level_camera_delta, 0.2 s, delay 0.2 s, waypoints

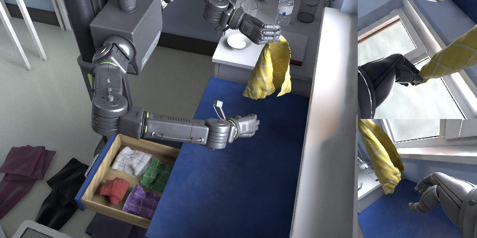R 177 867 721, 1 64 76, 100 0 -2, 34, tips 12 16 104, 17 63 105, 4 63 105, -11 63 102, -23 65 91. L 273 674 878, 93 31 21, -22 0 98, 0, tips 12 -36 106, 17 -43 106, 2 -40 107, -10 -38 102, -23 -40 91. Base. Camera 1217, -2 77 64, 100 3 0

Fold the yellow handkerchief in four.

R500499500499501500501t500500500i500500500m500500500r500499500l500500500 L511499501500467500501t503475489i500515494m502508495l500500500 B500500500
